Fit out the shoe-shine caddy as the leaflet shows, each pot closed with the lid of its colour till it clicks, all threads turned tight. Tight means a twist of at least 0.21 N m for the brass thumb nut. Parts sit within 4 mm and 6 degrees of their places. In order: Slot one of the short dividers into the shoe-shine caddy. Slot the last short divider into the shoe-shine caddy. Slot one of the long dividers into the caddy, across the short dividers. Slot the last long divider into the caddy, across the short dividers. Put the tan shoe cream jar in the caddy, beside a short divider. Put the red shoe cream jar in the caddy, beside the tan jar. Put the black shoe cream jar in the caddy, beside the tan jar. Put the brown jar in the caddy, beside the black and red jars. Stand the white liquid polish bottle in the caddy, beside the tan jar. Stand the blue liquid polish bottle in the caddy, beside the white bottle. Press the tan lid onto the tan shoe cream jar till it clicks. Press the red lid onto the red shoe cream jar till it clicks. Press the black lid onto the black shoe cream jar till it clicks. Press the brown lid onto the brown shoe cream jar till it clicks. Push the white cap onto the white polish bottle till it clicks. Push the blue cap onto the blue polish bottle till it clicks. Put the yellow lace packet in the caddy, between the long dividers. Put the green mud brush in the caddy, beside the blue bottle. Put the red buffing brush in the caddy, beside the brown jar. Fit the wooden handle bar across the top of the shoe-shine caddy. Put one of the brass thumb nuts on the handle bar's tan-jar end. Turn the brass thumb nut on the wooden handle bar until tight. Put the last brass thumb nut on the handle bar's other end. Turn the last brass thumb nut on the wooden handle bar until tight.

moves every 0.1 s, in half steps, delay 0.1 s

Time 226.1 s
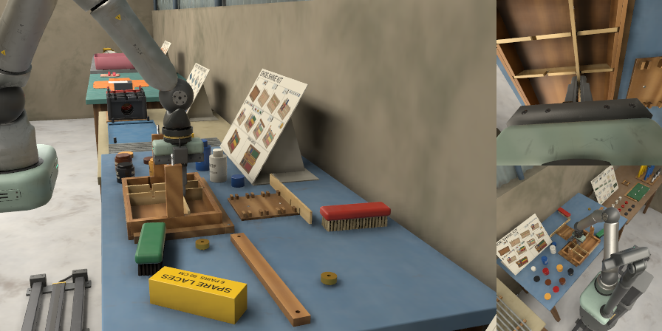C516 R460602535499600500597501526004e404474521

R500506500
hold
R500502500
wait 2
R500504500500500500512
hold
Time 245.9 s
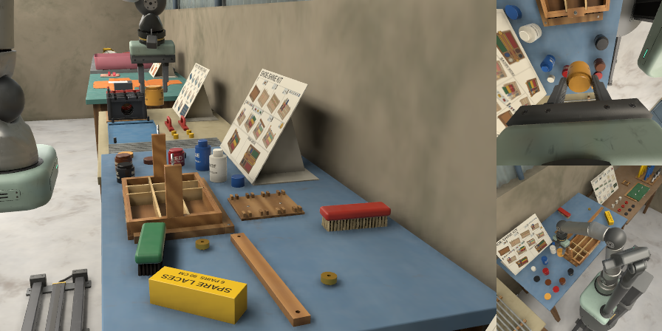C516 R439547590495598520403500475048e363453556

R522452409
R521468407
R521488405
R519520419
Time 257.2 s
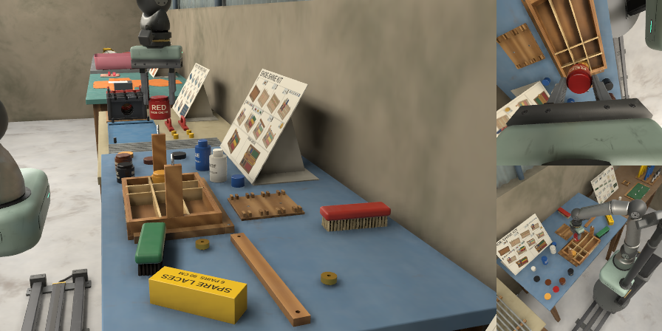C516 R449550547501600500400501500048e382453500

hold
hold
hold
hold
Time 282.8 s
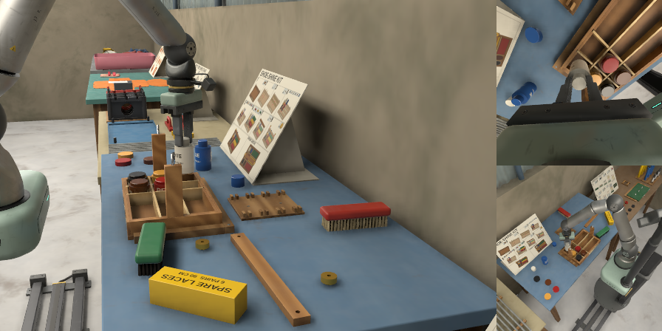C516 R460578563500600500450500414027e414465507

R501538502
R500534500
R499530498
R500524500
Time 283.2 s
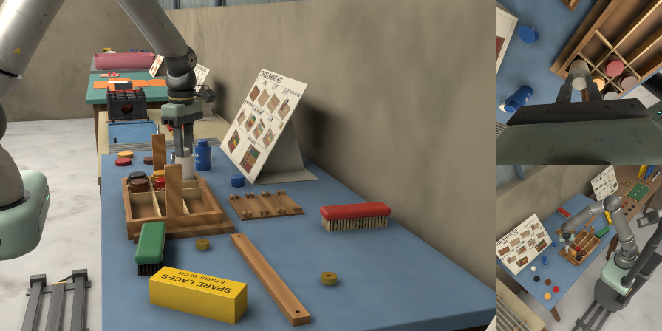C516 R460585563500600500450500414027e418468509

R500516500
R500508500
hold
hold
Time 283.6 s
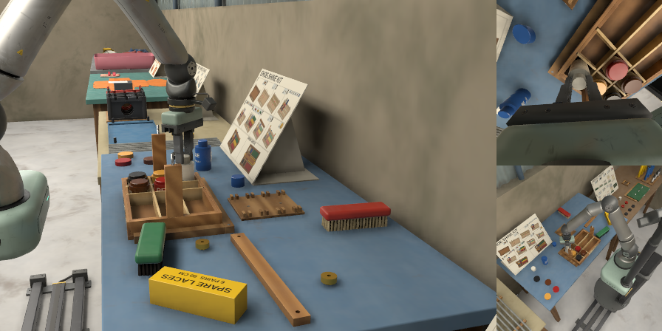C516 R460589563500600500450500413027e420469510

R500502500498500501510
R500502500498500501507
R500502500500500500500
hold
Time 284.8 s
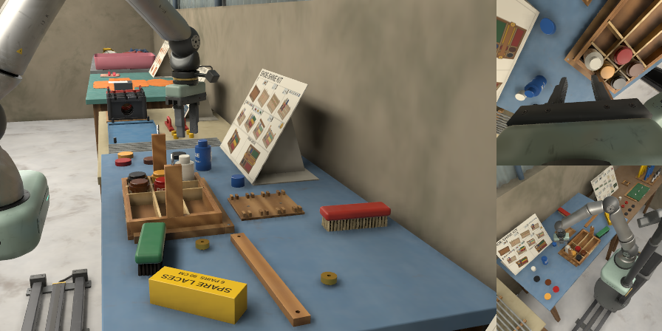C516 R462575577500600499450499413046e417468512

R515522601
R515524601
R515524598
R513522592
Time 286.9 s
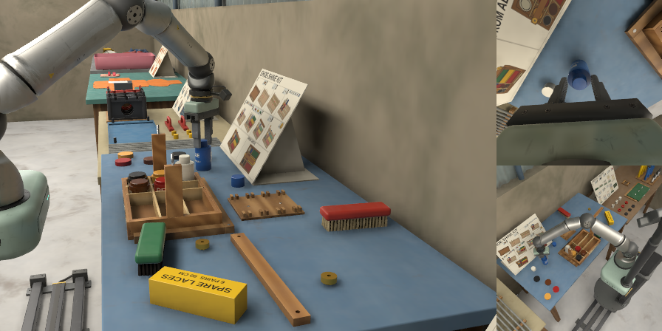C516 R468592615500600499450499413046e431496542

R500500500500500500460
R500500500500500500460
R500500500500500500472
hold
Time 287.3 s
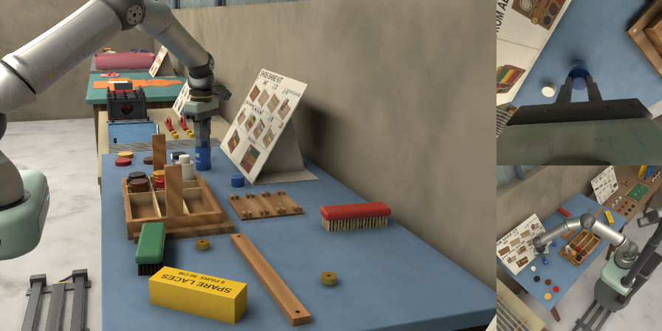C516 R468592615500600499450500413027e431496542

R499496498
R499474496
R500450487
R499438461
R495436436
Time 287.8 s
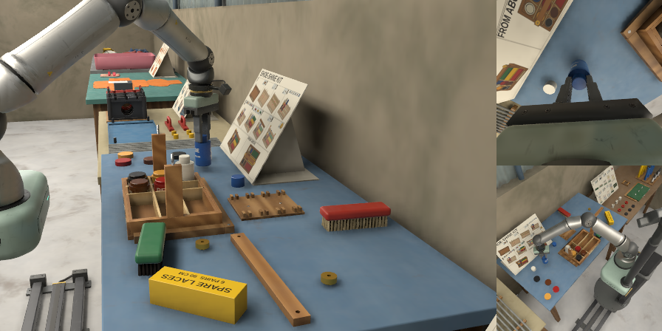C516 R468586614500600499450500413027e430492540

R495436419
R494440415
R494442415
R494442415
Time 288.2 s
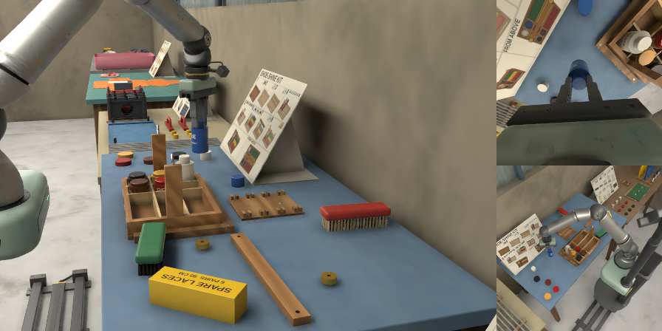C516 R467572598500600500450500413027e425478526

R494442415
R494442415
R494444415
R496444414
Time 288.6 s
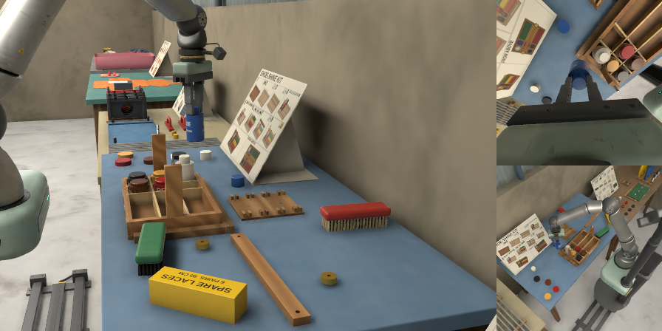C516 R466560579500600500450500413027e415466512

R496444414
R495454412
R495490416
R496530428
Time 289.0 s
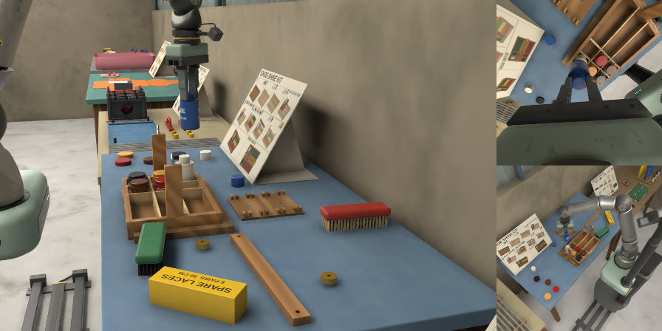C516 R464548559500600500450500413027e402459502

R500568456e512502486
R500590483
R500596497
R498586501
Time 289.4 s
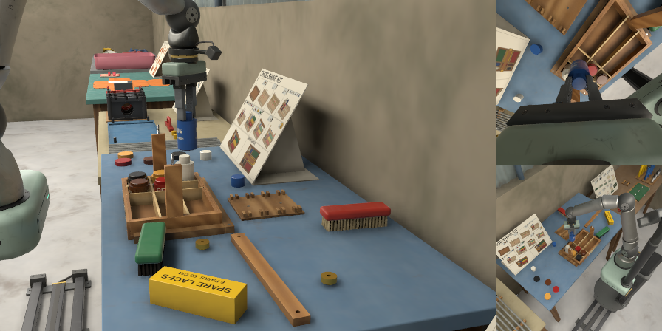C516 R464561549500600499450499413027e403459499

R500562500
R500538500
R500520500
R500512500
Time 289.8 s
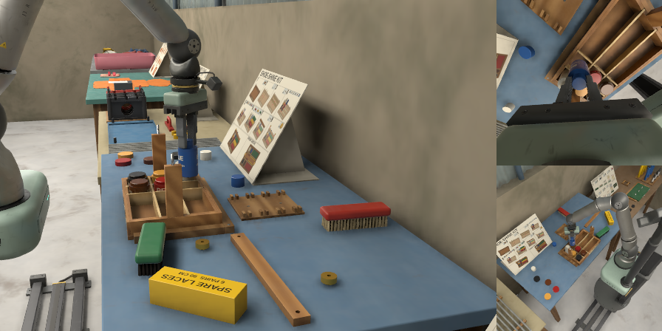C516 R464576549500600499450499413027e411462501

hold
hold
hold
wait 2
R500516500
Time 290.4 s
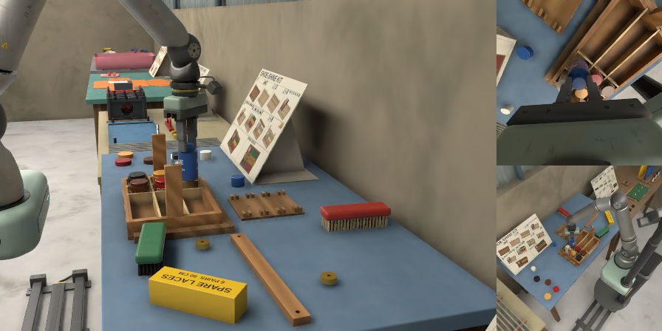C516 R464578549500600499450499413027e412463501

R497532500
R498538501
R500534500
R500530500
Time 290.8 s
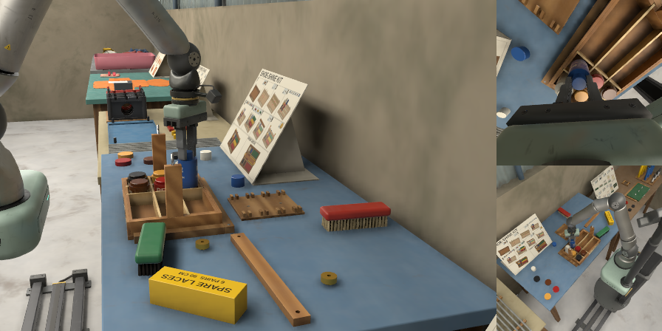C516 R464583549500600499450499413027e415464503

R500522500
R499514498
R500510500
hold
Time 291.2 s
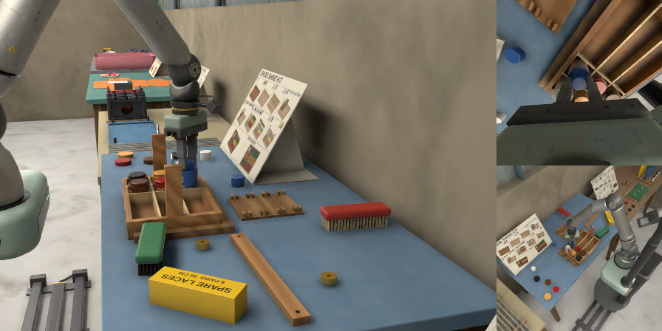C516 R464589549500600499450499413027e418466504

hold
R500502500502500499510
R500502500502500499507
hold
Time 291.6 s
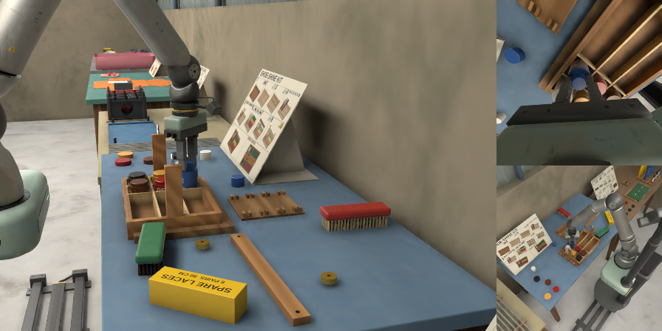C516 R464589549500600500450500413037e418466504

R500500500
R500494500
R500472500
R500446500
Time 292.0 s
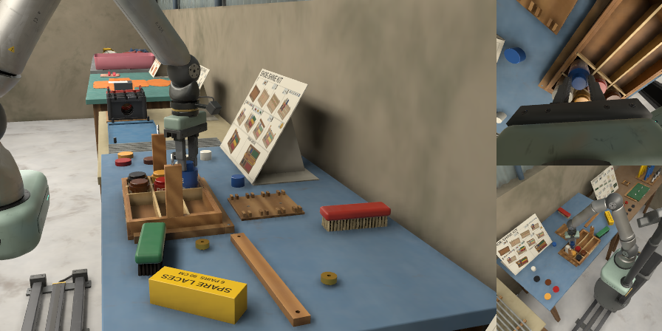C516 R464588549500600500450500413034e418466504

R500420500
R498402501
R492398513498498501500
R481408529497496500531e454482492
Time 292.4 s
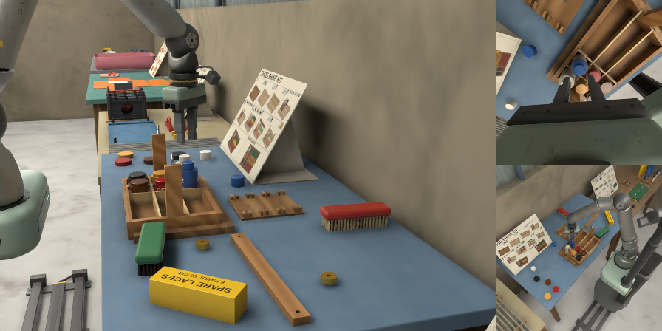C516 R463569549501600500450500413034e408461501

R468438554496490495500
R455470573497486492500
R447498586496484491500
R447514586496484491500
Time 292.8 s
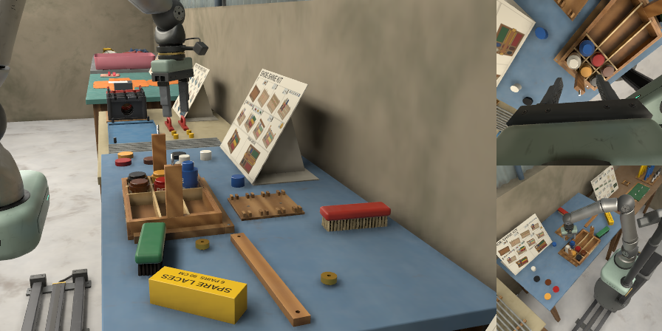C516 R455558563505600498457500410065e400458502

R447520586497482492500
R447522589497482492500
R445522588498484491500
R447522586497484490500
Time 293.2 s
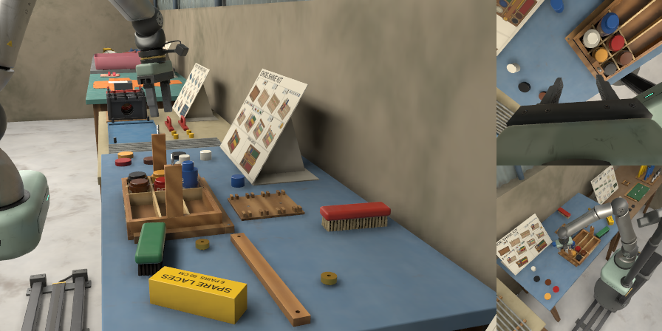C516 R443562582512599496470500405065e402460511

R447520586497484490500
R447520589498484491500
R447520586498482491500e510528560
R447522586500482490500e506532562
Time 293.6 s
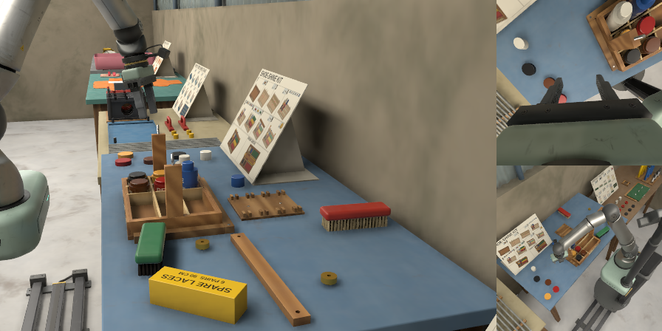C516 R431567601520598496482499402065e404465524

R447522586500484490500
R447520589500484490500
R447520589500484490500
R447520589500482490500
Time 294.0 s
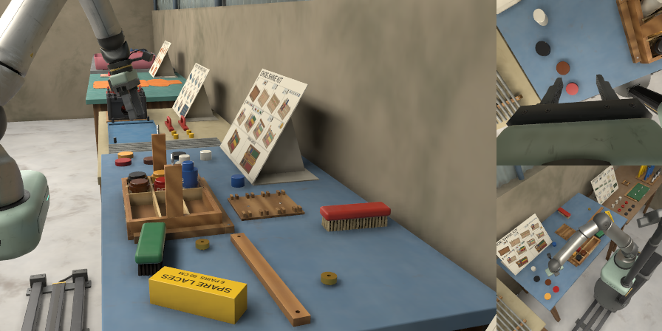C516 R419571621528596498494500400065e404473539

R447524586500482490500
R450530584503484490500
R454548576503486490500e480556564
R460568564502488493500
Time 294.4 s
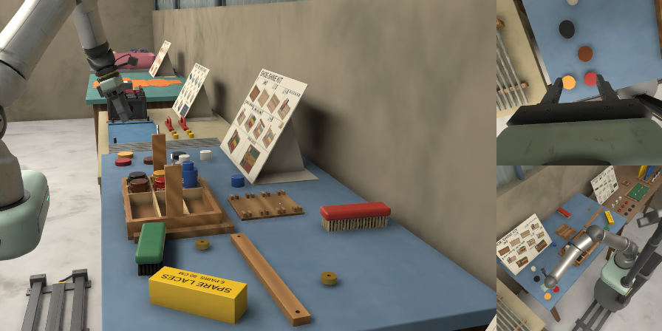C516 R408578640535594502507500400065e398483555

R475582541502492496500
R487584522500496497500
R496568508
R500544503
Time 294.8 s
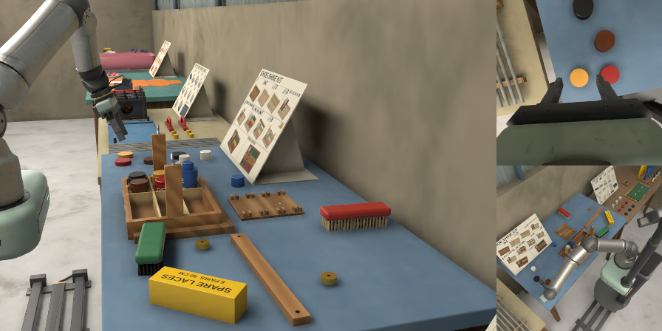C516 R403595648537593504512499401065e395496567

R500524497
R500514500
hold
hold
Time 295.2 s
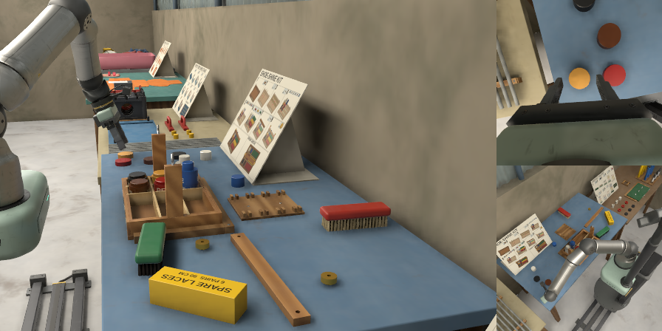C516 R403600648537593504512500401065e395499569

hold
R502518499
R502536499
R500536500500498500500
R500524500
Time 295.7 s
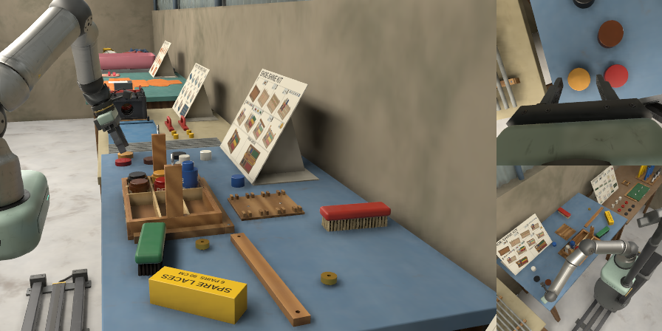C516 R403604648537593504512500401065e395501570

R500516500
R501510502
hold
R500500500
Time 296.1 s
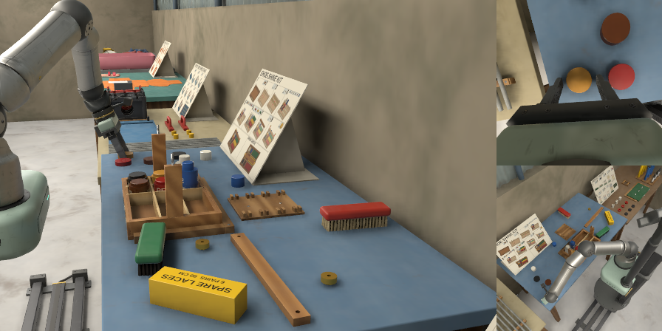C516 R403608648537593505513500401065e395503571

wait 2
R500500500500500500460
R500500500500500500460
R500500500500500500460
R500500500500500500490
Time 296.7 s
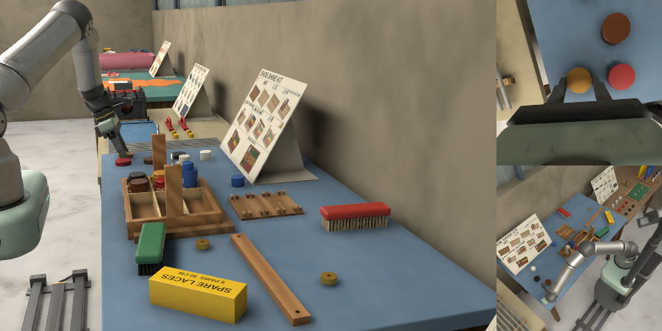C516 R403608648537593505513500401047e395503571

R500486497500500500490
R502460493500498500490
R512442479500492500500e518452464
R524436452500482500500
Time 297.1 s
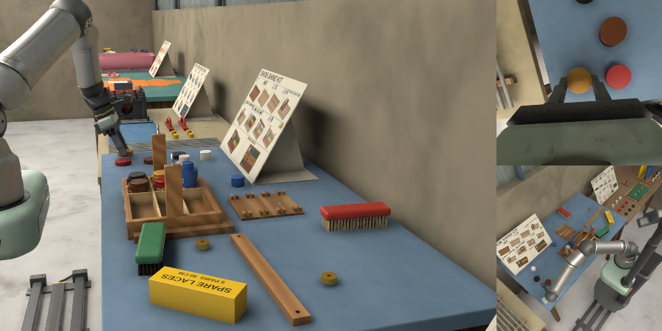C516 R403604647537593505514500401047e395500570

R534436435500476500500
R535436427498474501500
R535440427498472501500
R537442425498472501500
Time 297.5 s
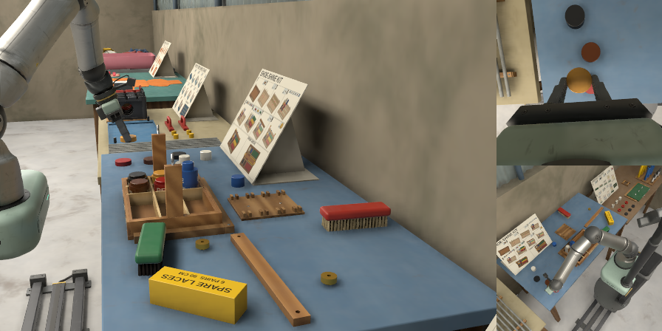C516 R410590635536593512530500405047e400484554

R536442424498472501500
R537442425500472500500
R537440425500472500500e501448400
R536440424498472501500
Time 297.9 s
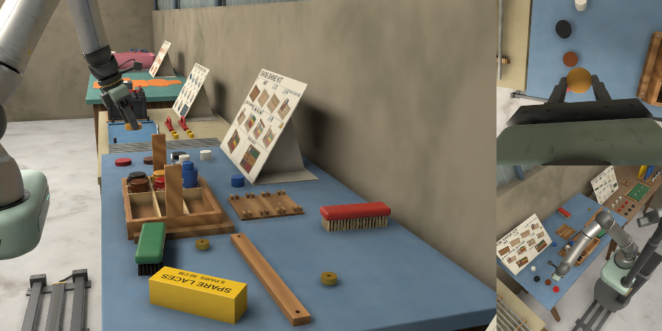C516 R418577618532593520550501414047e402469534

R539442424498472501500
R537442425500470500500
R535442427500472500500
R535444427498472501500
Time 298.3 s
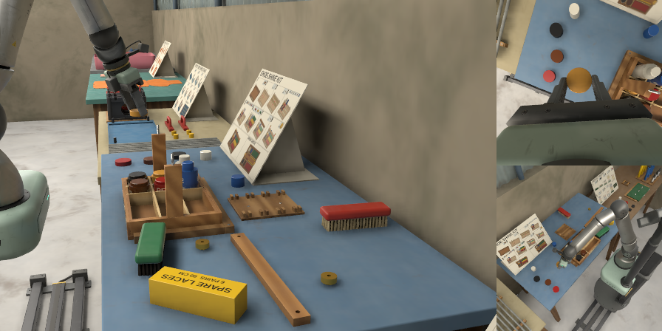C516 R426564601527593526568501427047e398459512

R535444429497472500500e426476443
R533446431498474501500
R532446432500474500500
R535446429500472500500
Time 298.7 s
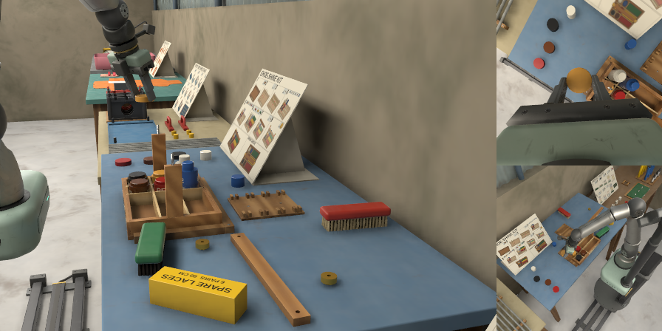C516 R434551585521593531582500443047e382453498

R532446429500470500500
R534454425500468500500
R536476424500470500500
R529526439500476500500
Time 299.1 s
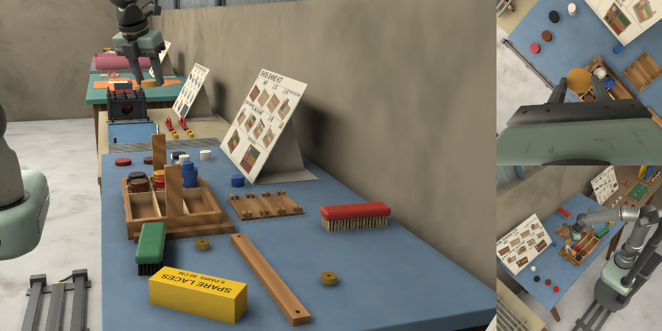C516 R441540569514593535592500462047e365453499

R519574461498484501500
R510596483
R501602494
R499604498
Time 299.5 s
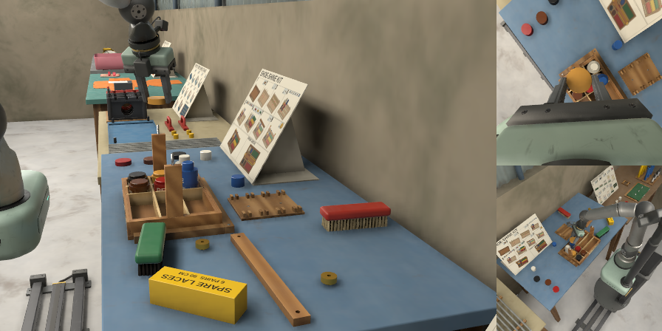C516 R446553559509593536597501474047e375453496

R500602500
R500596500
R500586500
R500564500
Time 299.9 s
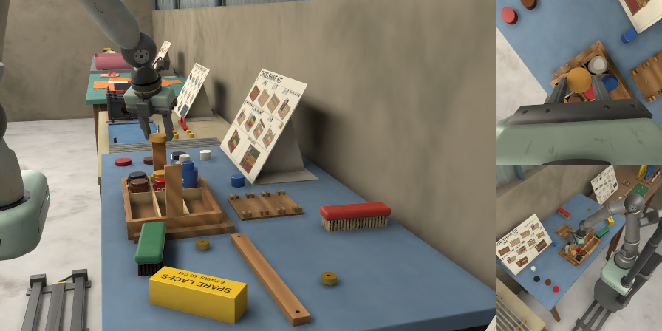C516 R446575559509593536597501474047e395456495

R500540500
R497522500
R500512500
hold
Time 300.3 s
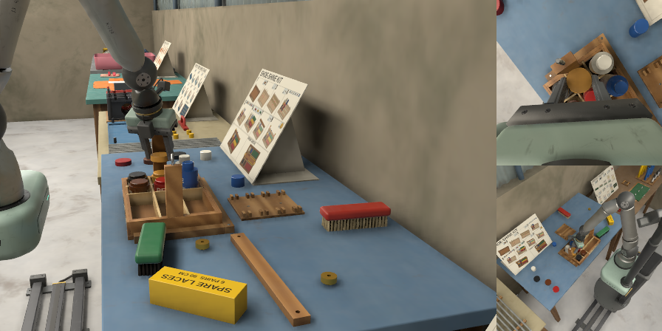C516 R446586559509593536596501474047e405459496

hold
hold
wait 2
R499510498508500497500
R500520497516500495500
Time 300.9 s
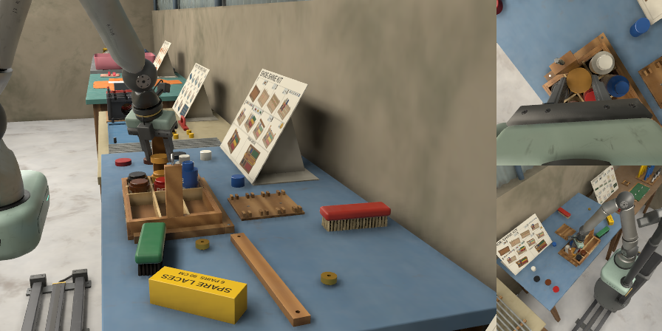C516 R446586559509593536596501474047e406460496

R501524494522500493500
R499524496524500492500
R498518497518500494500
R500510500512500496500
